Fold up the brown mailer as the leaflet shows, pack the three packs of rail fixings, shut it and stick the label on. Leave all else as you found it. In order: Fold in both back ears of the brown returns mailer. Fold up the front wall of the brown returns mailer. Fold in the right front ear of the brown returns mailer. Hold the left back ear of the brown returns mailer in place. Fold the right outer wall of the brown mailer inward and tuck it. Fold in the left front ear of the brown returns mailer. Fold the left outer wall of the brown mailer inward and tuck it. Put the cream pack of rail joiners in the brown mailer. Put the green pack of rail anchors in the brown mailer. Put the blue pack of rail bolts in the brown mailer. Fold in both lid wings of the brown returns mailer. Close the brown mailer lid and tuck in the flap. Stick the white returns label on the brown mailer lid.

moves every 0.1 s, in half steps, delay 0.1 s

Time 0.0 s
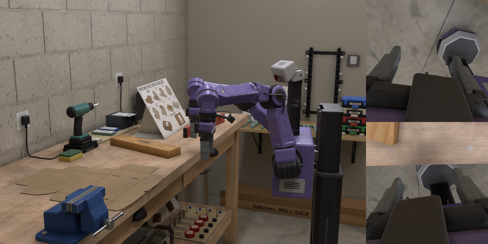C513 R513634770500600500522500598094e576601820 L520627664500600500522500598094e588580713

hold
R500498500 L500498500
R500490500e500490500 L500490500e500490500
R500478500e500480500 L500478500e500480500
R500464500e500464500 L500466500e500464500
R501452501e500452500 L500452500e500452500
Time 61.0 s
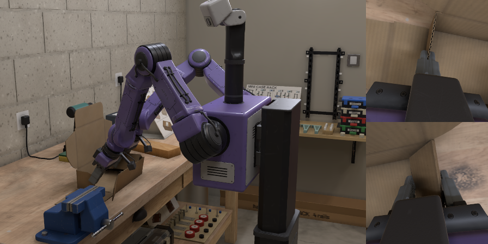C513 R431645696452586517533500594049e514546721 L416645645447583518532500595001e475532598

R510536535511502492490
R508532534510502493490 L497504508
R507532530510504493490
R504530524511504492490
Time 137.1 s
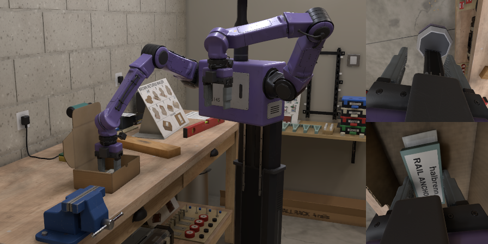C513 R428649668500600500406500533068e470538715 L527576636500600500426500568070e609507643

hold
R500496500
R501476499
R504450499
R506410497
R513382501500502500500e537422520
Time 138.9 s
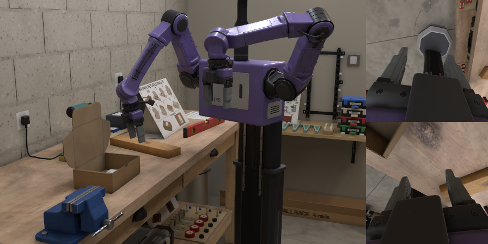C513 R451624721516598515451494587067e490504734 L527576636500600500426500568070e609507642

R479486688520546500500
R469484687518542501500
R460484684517540503500
R453482682517538503500
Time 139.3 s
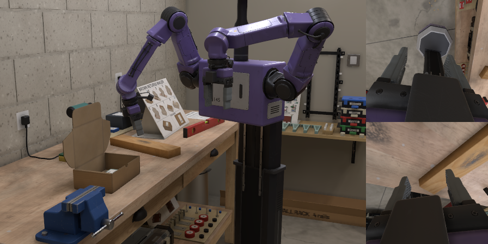C513 R448622748520596520473486595067e487502739 L527576636500600500426500568070e609507643

R446482681516534504500
R442482680517532506500
R438482678516532507500
R432480678516530507500
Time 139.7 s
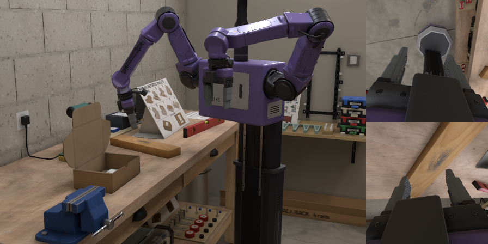C513 R440619774522595522490479597067e478503746 L527576636500600500426500568070e610507643

R429480678514530508500
R428480677513528510500
R425482677513526510500
R424484675511526511500
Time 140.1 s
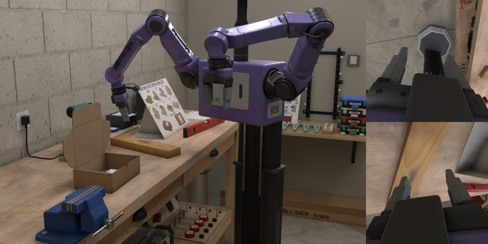C513 R429616799522595524506474596067e467507756 L527576636500600500426500568070e610507643

R421486675510524513500
R419488674508524514500
R419492674507522516500
R419496674506522517500
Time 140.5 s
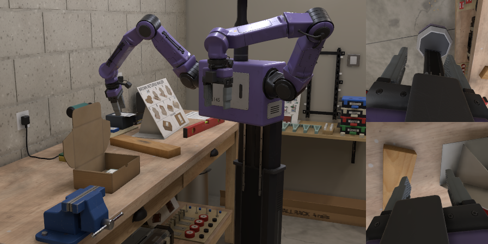C513 R417614824520595525520471594067e457513770 L527576636500600500426500568070e610507643

R419506674503520523500
R421516670499518527500
R431532654494514531500
R443546630490510535500e493568615
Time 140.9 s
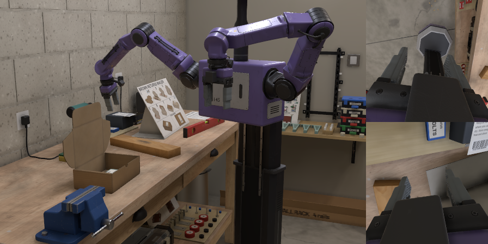C513 R405615849512597523533474591067e452523788 L527576636500600500426500568070e610507642

R462556595489504534500e499556586
R477556559490500530500e500540557
R489542531494498523500e500524531
R494524514499498513500
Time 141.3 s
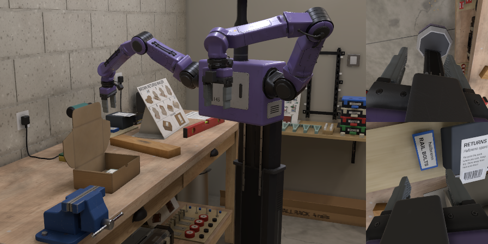C513 R399623863498599516539486591067e452531800 L527576636500600500426500568070e609507642

hold
hold
hold
hold
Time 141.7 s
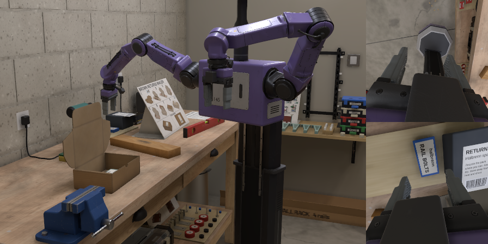C513 R398625864494598516539488591067e452531800 L527576636500600500426500568070e609507642

hold
R499520504
R494544508
R492576511
R490598516
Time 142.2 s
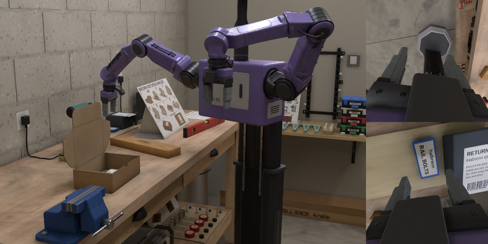C513 R398630865494598516539487591067e451535802 L527576635500600500426500568070e609507643

R489602517
R493592516
R494572511
R497554508
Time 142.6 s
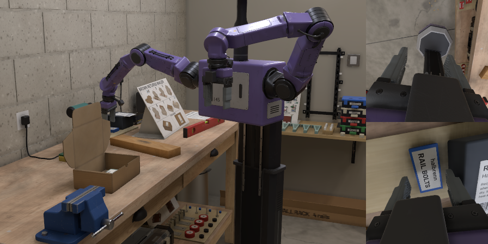C513 R396644867494599516539488591067e449545806 L527576636500600500426500568070e609507642

R497538506
R499526504
hold
R500508503500500500460
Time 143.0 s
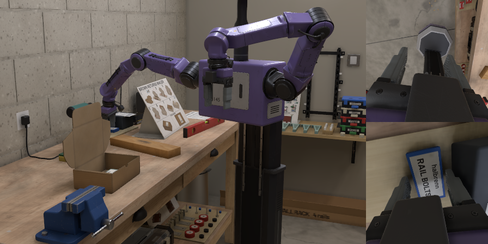C513 R396649868494598516539487591067e449550808 L527576636500600500426500568070e609507642

R500504500500500500460
R500502500499500501460
R500502500499500501490
R500502500499500501490
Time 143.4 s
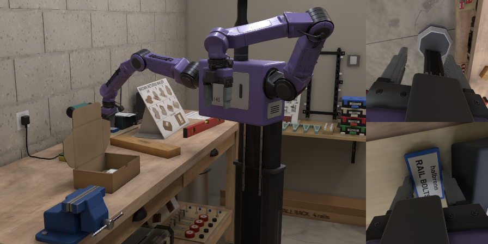C513 R396649868494598516539488591055e449550808 L527576636500600500426500568070e609507642

R500502500500500500490
hold
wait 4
R499488490
R497472480
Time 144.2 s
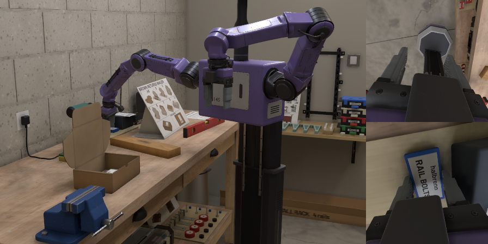C513 R396649868494598516538487591055e449550808 L527576636500600500426500568070e609507643

R494444466
R494416452500496497500
R508384438501484487500
R525364424506468475500
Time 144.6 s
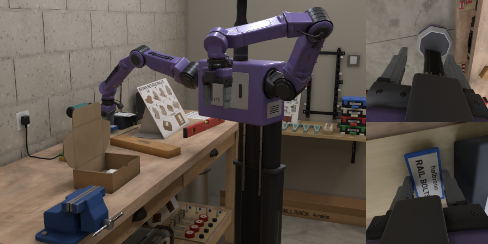C513 R395644864494598516538488592055e449544805 L527576636500600500426501568070e609507643

R551360409507452462500
R571368392506440455500
R585390376500434452500
R592410360496434453500
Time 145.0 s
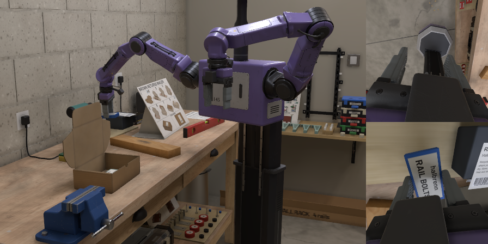C513 R402622850506598520513480597055e452523788 L527576636500600500426501568070e609507643

R596434347492438458500
R596452342489442463500
R595470335486446469500
R592480332484450473500
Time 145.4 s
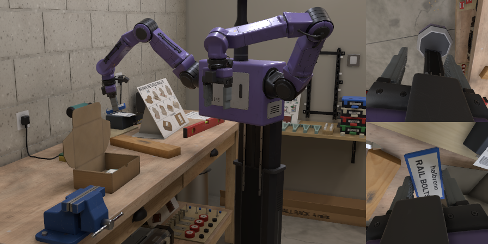C513 R415612828519596521478484596055e461510773 L527576636500600500426501568070e609507643

R589488329484452476500
R588494327483456480500e572456419
R583498326482458482500e572466417
R582504325482460484500e571472424
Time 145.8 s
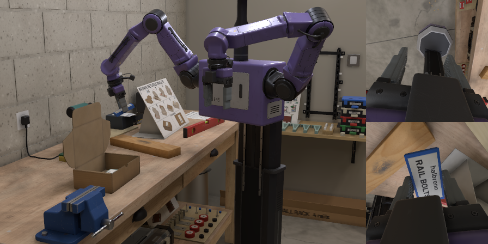C513 R428610803525595519454495589055e472502761 L527576636500600500426501568070e609507643

R578506323482460484500
R575510323482462487500
R572510323480462489500
R568512322479464490500
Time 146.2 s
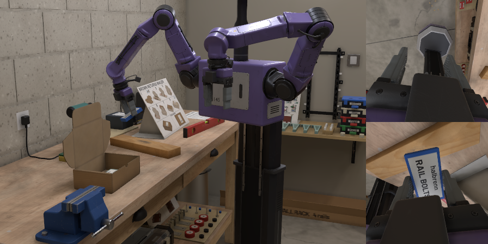C513 R440611777528594516437505578055e482499752 L527576635500600500426500568070e609507643

R565512319479466493500
R559514316477466494500
R552514315479466496500e524500473
R545514313479468499500e514506469
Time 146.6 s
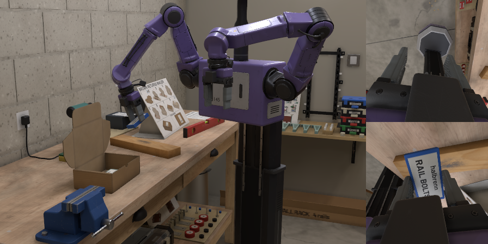C513 R449613750529595512425515564055e488498749 L527576636500600500426500568070e609507643

R537514310479468501500e507512462
R528514308477470503500e500518458
R514514305477472508500e490522456
R499510306477474511500
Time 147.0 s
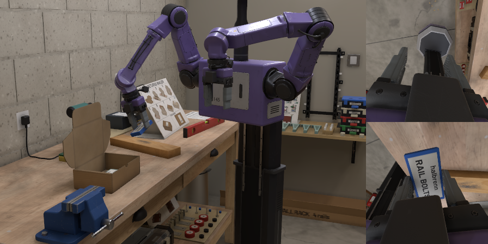C513 R454616723527596508415520549055e489500742 L527576636500600500426500568070e609507643

R476508306477478517500
R456506309477482523500
R432506316479486527500
R412506327479490533500
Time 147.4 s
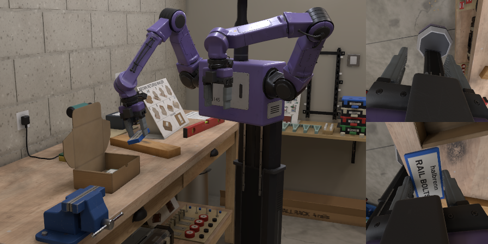C513 R451617695518598501409517537055e487506733 L527576636500600500426500568070e609507643

R402510349480494531500
R401514376483498531500
R415524410486500525500
R434530439490502521500e487546459
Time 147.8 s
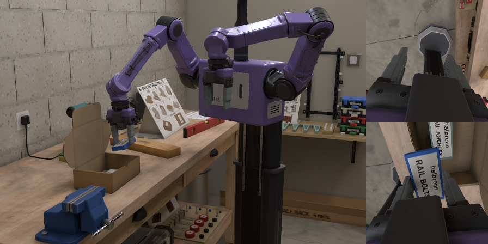C513 R437619673503600492406506533055e483514724 L527576635500600500426500568070e609507643

R460524466e493532473
R479514482e497518483
Re499508493
R497500497
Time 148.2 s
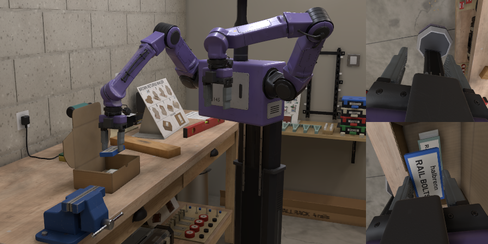C513 R431623668496599489406500534055e482518721 L527576635500600500426500568070e609507643

hold
hold
R493512504501500507500
R486528506504500513500
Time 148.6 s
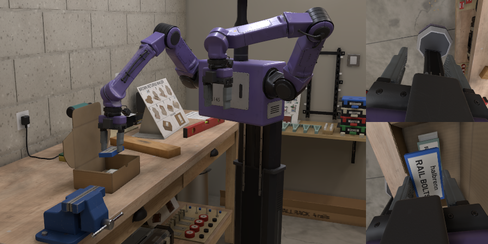C513 R431623667495599489406499534055e482519720 L527576636500600500426500568070e609507643

R482560510507500518500e500530475
R482584510507500518500e489542472
R484592507506500514500e477546477
R492586503e476546479
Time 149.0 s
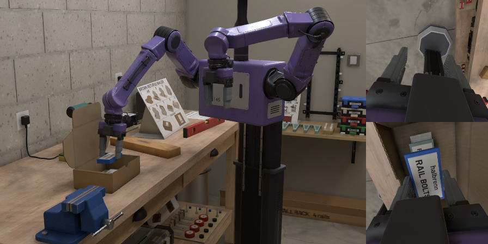C513 R428631669488599492406491534055e482522718 L527576636500600500426500568070e609507643

R496566501e480538486
R500548500e486528489
R501528501
R501514501499500501515
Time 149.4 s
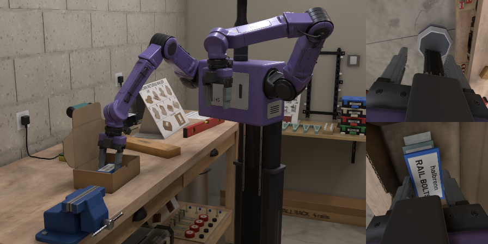C513 R427642669485599493406488533055e478529715 L527576636500600500426500568070e609507643

hold
hold
hold
R501496501
R504476501
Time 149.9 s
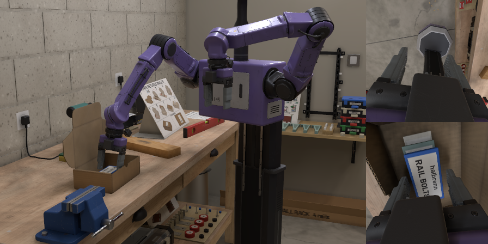C513 R427643669485599492407488533070e478529714 L527576636500600500426500568070e609507642

R510452501
R517416503501500499500
R525388506503504494500
R534380517507512487500
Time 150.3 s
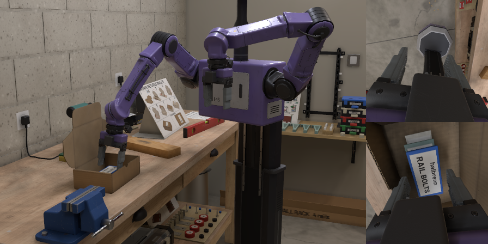C513 R429636669485599492407488533070e482523717 L527576635500600500426500568070e609507642

R544386527510520479500
R544410533511524475500
R537432531508522475500
R525460523507516482500
